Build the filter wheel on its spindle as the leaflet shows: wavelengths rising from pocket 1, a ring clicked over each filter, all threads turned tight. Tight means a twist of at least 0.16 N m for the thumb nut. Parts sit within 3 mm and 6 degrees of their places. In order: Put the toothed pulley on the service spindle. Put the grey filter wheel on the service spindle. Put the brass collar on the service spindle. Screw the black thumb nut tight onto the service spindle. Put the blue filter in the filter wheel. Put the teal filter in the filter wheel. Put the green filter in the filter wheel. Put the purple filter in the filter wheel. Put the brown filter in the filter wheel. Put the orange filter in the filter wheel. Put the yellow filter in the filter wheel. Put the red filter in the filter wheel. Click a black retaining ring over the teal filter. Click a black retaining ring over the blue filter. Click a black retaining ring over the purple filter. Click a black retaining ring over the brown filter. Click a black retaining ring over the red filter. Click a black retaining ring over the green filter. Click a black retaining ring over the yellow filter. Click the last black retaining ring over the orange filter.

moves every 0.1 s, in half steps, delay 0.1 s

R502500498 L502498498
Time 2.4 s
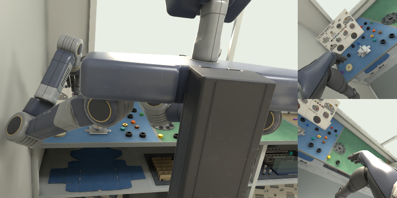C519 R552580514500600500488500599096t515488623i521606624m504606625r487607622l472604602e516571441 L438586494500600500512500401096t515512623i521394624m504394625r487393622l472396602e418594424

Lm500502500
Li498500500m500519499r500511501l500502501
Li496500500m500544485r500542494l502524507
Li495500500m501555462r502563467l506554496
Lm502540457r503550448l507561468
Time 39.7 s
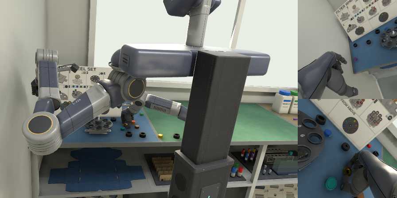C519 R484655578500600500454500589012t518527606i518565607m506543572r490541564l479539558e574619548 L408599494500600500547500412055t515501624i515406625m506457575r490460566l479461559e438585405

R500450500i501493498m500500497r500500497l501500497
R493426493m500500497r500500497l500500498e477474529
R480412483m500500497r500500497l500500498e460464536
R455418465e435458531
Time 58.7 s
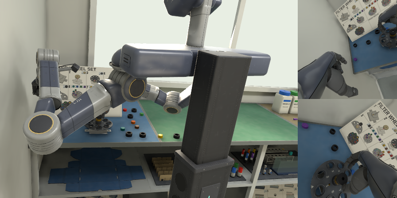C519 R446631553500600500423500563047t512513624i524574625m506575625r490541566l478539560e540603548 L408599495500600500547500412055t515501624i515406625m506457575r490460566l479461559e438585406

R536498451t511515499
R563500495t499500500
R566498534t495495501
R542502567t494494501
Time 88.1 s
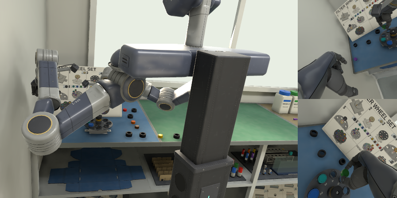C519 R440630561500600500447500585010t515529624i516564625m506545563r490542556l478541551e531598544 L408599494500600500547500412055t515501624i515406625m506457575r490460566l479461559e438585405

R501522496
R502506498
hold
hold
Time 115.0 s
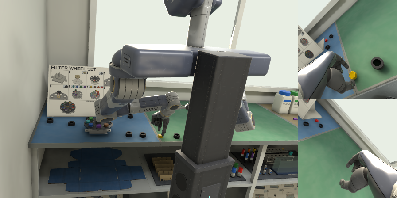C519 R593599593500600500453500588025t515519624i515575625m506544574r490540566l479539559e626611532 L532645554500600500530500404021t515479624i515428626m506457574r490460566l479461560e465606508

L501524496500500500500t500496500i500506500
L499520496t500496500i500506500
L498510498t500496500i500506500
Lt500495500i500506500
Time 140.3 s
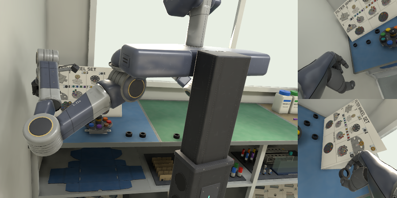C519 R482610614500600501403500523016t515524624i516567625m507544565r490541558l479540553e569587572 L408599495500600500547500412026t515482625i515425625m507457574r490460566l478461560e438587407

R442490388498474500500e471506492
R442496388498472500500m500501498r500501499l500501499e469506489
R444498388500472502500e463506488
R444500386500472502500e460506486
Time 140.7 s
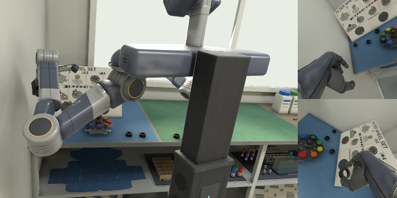C519 R469609590500600501400500503017t515524624i516567625m507544563r490541557l478541551e562589570 L408599495500600500547500412026t515482625i515425625m507457574r490460566l478461560e438587407

R444500386498472500500m500501500r499501499
R442500388498472500500
R442504388500472502500
R444514388500474502500
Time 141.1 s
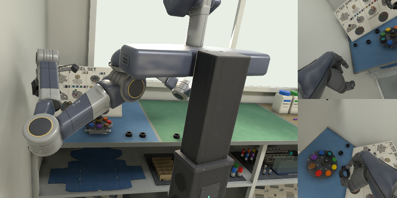C519 R457609568500600500401500484017t515524624i516567625m507545563r490542556l478542551e554589567 L408599495500600500547500412026t515482625i515425625m507457574r490460566l478461560e438587407

R447532395500474500500
R452550404500474500500e454506469
R465568426500474502500
R479580452500478502500
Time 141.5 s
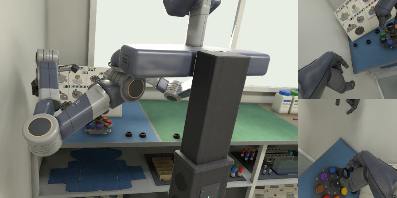C519 R445620545500600500407500462017t515524624i516567625m507545563r490542556l478542551e542591559 L408599494500600500547500412026t515482625i515425625m507457574r490460566l478461560e438587407

R491572476500484502500
R499552492500490502500
R504526501t502514497r500501500
R504508501
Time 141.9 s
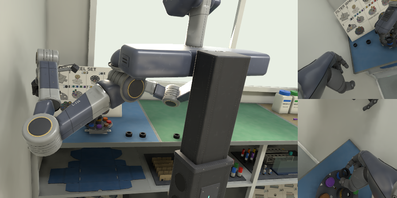C519 R443633542500600500411500454017t515524624i516567625m507545563r490542556l478542551e541596555 L408599495500600499547500412026t515482625i515425625m507457574r490460566l478461560e438587407

hold
hold
R504506499t502524493i503478492m500499501
R504512499t504535486i506467485
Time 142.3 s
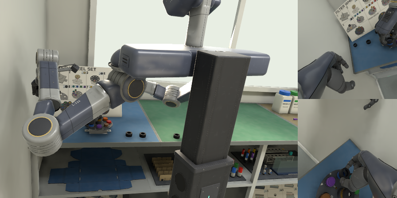C519 R443633542499600500411500455016t516524624i516567625m507545563r490543556l478542551e541597555 L408599495500600500547500412026t515482625i515425625m507457574r490460566l478461560e438587407

R504516499t504537485i506465484
R504514499
R502512498m500501499
R502508500500500500500t502536485
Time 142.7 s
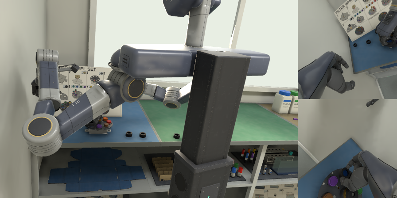C519 R444637542500600500411500455015t517526624i515567625m507545563r490543556l478542551e542598554 L408599495500600500547500412026t515482625i515425625m507457574r490460566l478461560e438587407

R502504500
R504502499
hold
hold
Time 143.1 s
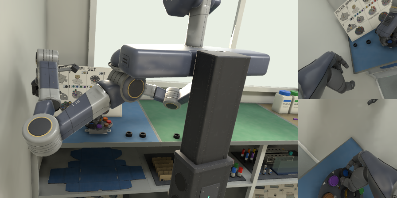C519 R444638542500600500411500455015t517526624i515567625m507545563r490543556l478542551e542598554 L408599495500600500547500412026t515482625i515425625m507457574r490460566l478461560e438587407

hold
R502506498
R502512498
R504516499
R504522501
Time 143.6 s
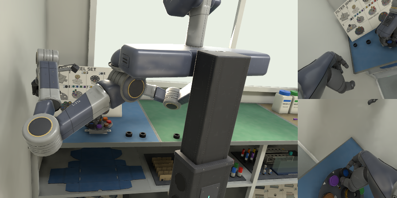C519 R444638542499600500411499455015t517526624i515567625m507545563r490543556l478542551e542599554 L408599495499600500547500412026t515482625i515425625m507457574r490460566l478461560e438587407

R502526500
R502526498
R504524499
R504522499
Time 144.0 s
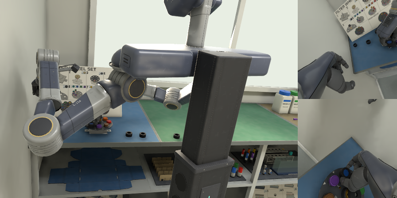C519 R443639542499600500411499455015t517525624i515566625m507545563r490543556l478542551e542599553 L408599495499600500547500412026t515482625i515425625m507457574r490460566l478461560e438587407

R504512499
R504502499
R504496499
R504492499
R504492499
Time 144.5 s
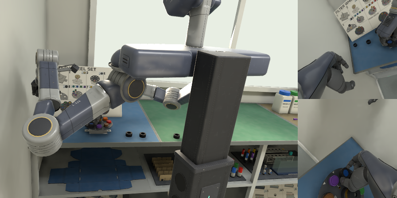C519 R443638542500600500411500455016t517525624i515566625m507545563r490543556l478542551e542599554 L407600495500600499547500412026t515482625i515425625m507457574r490460566l478461560e438587407

R504492499
hold
hold
Rt501519494i503481494
R504496499500502500500t500501500i500499500
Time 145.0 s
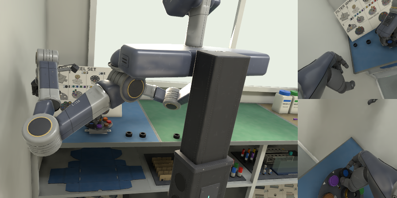C519 R444638542500600500411500455016t517525624i515566625m507545563r490543556l478542551e542599554 L408599495500600500547500412026t515482625i515425625m507457574r490460566l478461560e438587407

Rt500499500i500501500
Rt500498500i500502500
Rt500497500i500503500
R502494498t500492500i500507500m500499503r500499502l500499501
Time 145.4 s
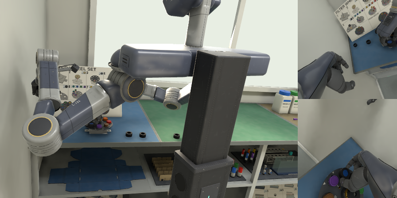C519 R444637542499600500410499455020t516522624i515570625m507545563r490543556l478542551e542599554 L408599495500600500547500412026t515482625i515425625m507457574r490460566l478461560e438587407

R506476499t499491500i500511500m500499506r500500504l500499504
R516458500500498500500t499494500i500507500r500499504l500499503e504482517
R551464508m499500506r500497504l501499505
R593480514m499500505r500498504
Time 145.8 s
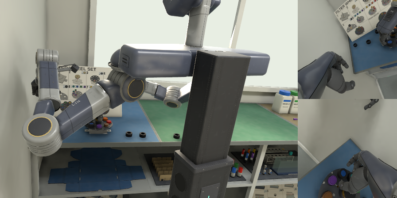C519 R448631542500600500411500455032t516514624i515579625m506544569r490541561l478540555e546598557 L407600495500600500547500412026t515482625i515425625m507457574r490460566l478461560e438587407

R619492516m500499505r500499505l500500503
R629498517l500500502
R631504518e604544497
R629506517
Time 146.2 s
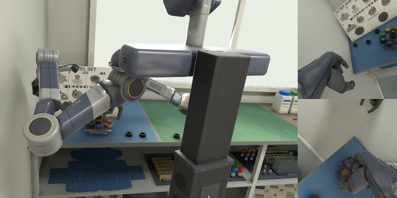C519 R475630546499600500411499455032t515514624i515579625m506543574r490540566l478540559e568608558 L408599495500600500547500412026t515482625i515425625m507457574r490460566l478461560e438587407

R629512515l501500501
R627520515
R615532515l501499501
R595542512e568534441
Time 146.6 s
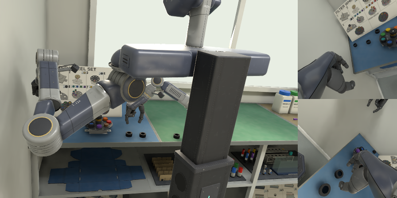C519 R501635550499600500411499455032t515514624i515579625m506543574r490540566l479539560e589619547 L408599495500600500547500412026t515482625i515425625m507457574r490460566l478461560e438587407

R560548507e542524452
R528544502
R510528500
R504510499500500498500
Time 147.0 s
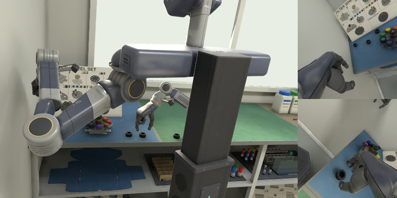C519 R509643551499600500411499455032t515514624i515579625m506543574r490540566l479539560e595623539 L408599495500600500547500412026t515482625i515425625m507457574r490460566l478461560e438587407

R502500500
hold
R502500500t500504500i501496500
R502512498t500505500i501495500
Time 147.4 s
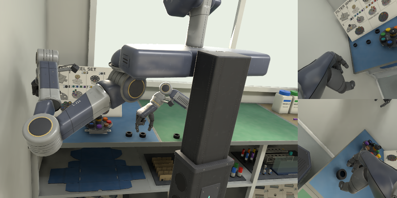C519 R509643551500600500411500455031t516515624i515578625m506543574r490540566l479539560e595623539 L408599495500600500547500412026t515482625i515425625m507457574r490460566l478461560e438587407

R500522498t499505500i500495500
R500524500t500504500i500495500
R502520500t500504500i500496500
Rt500504500i500496500
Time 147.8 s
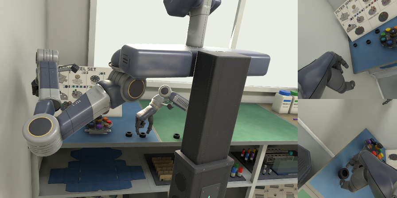C519 R509648551500600500411500455022t515520624i515572625m507543574r490540566l479539560e595624536 L408599495500600500547500412026t515482625i515425625m507457574r490460566l478461560e438587407

R502502498t500504500i500496500
Rt500504500i500496500
Rt500505500i500495500
Rt500503499i500497499
R502496500t500508498i501492498m500500498r500500498l500501498
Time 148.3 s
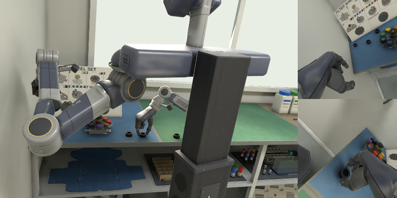C519 R509648551500600500411500455017t515524625i515569626m507543574r490540566l479539560e595625536 L408599495500600500547500412026t515482625i515425625m507457574r490460566l478461560e438587407

R502478500500498500500t501513496i502487496m500500497r500500497l501500497
R500458498500496500500t501514497i502487497m500500497r500500497l501500497
R481440495500484500500t501514497i502486497m500500497r500500497l501500497
R457434491500472500500m500500497r500500497
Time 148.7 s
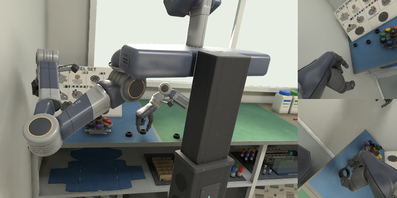C519 R507640551500600500414500450016t515525624i516568625m507543571r490540563l479539556e593621544 L408599495500600500547500412026t515482625i515425625m507457574r490460566l478461560e438587407

R425442485500462500500m500500497r500500497l500500498
R402458479500458500500m500500497r500500497l500500498
R390474475500458502500
R388486475500458502500m500500497r500501497l500501498e380434534
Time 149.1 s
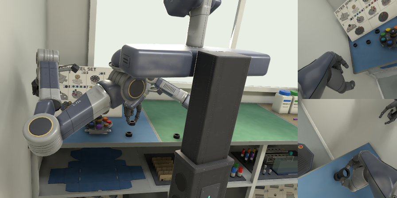C519 R487631547501600500432501426016t515525624i516568625m507543567r490540559l479539554e572607560 L408600495500600499547500412026t515482625i515425625m507457574r490460566l478461560e438587407

R388492475500458502500e374430517
R388494477500458502500
R398498479500462502500m500501498r500501499l500501499
R414502481502468502500
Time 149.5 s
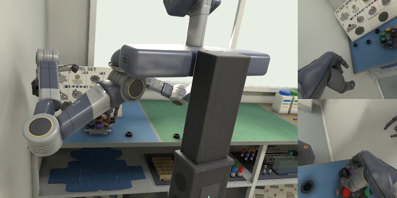C519 R462629542501600499458500409016t515525624i516568625m507544564r490541557l478541552e544592560 L408599495500600500547500412026t515482625i515425625m507457574r490460566l478461560e438587407

R443512487502476502500
R473518494500486502500m500501499r499501499l500501499
R492512499
R500504500
